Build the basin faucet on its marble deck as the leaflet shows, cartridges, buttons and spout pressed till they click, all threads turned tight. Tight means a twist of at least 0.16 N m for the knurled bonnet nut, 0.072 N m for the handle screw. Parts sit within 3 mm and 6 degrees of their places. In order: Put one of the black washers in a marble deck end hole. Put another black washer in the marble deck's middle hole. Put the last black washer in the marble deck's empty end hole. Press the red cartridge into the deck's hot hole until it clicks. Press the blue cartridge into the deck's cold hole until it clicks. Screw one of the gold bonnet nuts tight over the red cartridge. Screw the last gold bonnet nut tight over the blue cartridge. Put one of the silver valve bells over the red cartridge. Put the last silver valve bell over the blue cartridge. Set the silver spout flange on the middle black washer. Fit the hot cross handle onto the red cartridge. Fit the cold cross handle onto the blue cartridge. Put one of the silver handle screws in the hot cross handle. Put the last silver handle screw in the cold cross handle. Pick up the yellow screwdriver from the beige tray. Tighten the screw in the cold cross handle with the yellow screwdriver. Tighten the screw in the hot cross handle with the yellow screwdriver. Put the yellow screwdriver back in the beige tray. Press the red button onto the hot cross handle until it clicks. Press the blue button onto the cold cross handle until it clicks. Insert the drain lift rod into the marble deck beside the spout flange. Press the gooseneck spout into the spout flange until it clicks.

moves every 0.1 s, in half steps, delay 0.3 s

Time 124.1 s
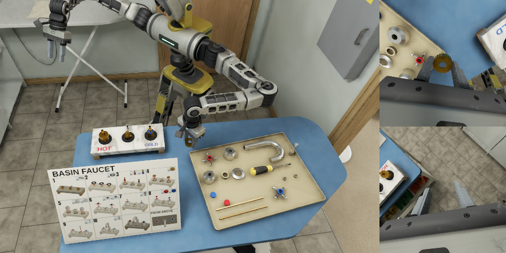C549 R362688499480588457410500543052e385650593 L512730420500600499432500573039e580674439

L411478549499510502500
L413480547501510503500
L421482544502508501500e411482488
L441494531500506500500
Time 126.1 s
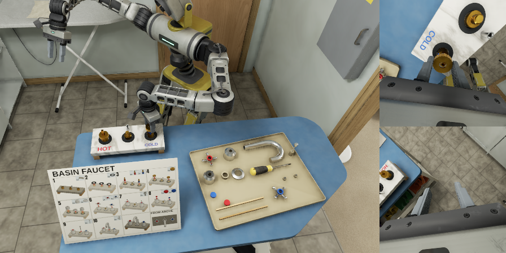C549 R362688499480588457410500543052e385650593 L468731440500600501444500583039e539673426

hold
hold
L502502501500540500500
L502504501500582500500
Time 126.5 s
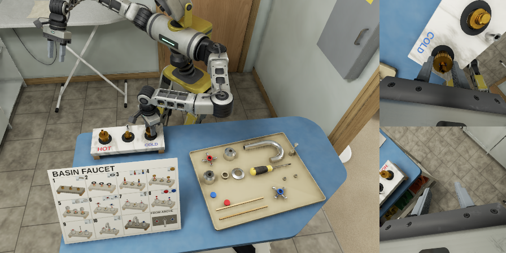C549 R362688499480588457410500543052e385650593 L468736440500600501444499583039e539676426

L502504501500598500500e498498499
L502504501501600498500
L502504501501600498500
L502504501502600501500
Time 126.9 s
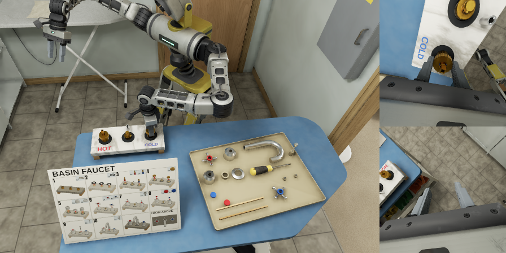C549 R362688499480588457410500543052e385650593 L468736440500600500480500598039e539676426

L502504501502600501500
L502504501503600499500e499498497
L502504501503600499500
L502504501503600499500
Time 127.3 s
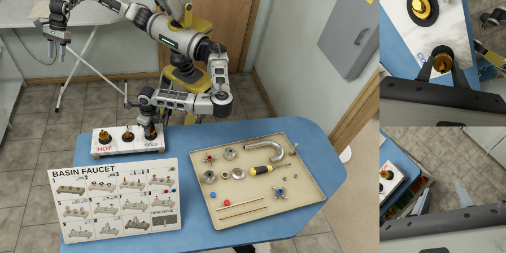C549 R362688499480588457410500543052e385650593 L468736440500600501551500586039e539676426

L502504501503600499500
L502504501503600499500
L502504501501600498500e496496499
L502504501501600498500
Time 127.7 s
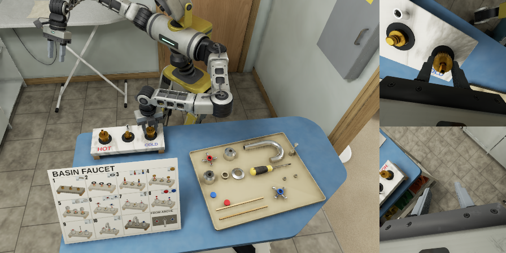C549 R362688499480588457410500543052e385650593 L468737440500600500593500537039e539675426

L502504501501600498500
L502504501501600498500
L504504501501600498500
L504504501501600498500
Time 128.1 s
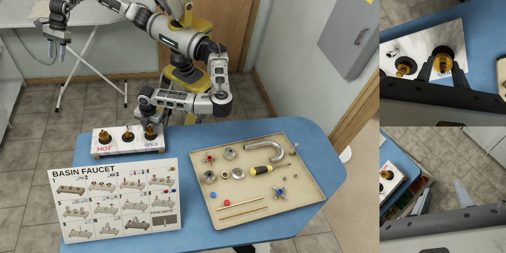C549 R362688499480588457410500543052e385650593 L468737440500600500590500456039e538675426

L504504501501600498500e496496499
L502504501501592498500
L502504501501558498500
L504502501501522498500
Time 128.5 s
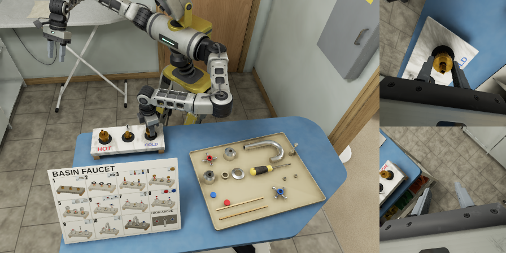C549 R362688499480588457410500543052e385650593 L468737440500600500536500407039e538675426

hold
hold
L500500500500500500500
hold
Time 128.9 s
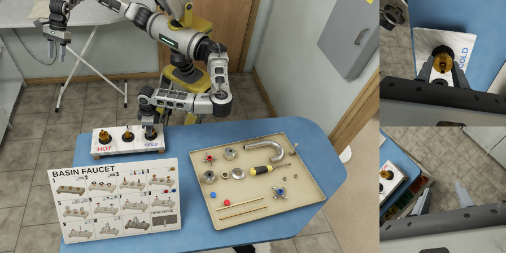C549 R362688499480588457410500543052e385650593 L468737440500600500501500400039e538675426

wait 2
L500500500500500500514
hold
L500500500500496500500
L502500501501462498500
L502502501501422498500
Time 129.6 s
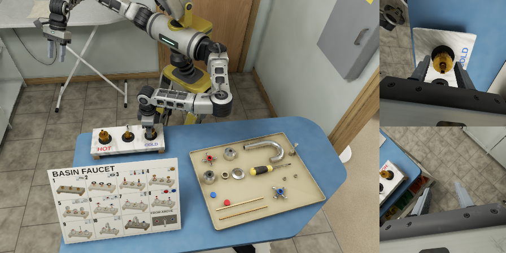C549 R362688499480588457410500543052e385650593 L468737440500600500501500400053e538675426

L502502501501400498500
L500500500498394499500
L500500500498394499500
L500500500500394500500e500498500
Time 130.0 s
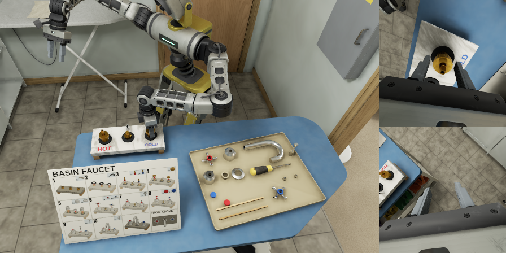C549 R362688499480588457410500543052e385650593 L468737440501600500539500408053e538675426

L501500498500394500500
L500498500498394499500
L500500500498392499500
L500500500498394499500e498496499
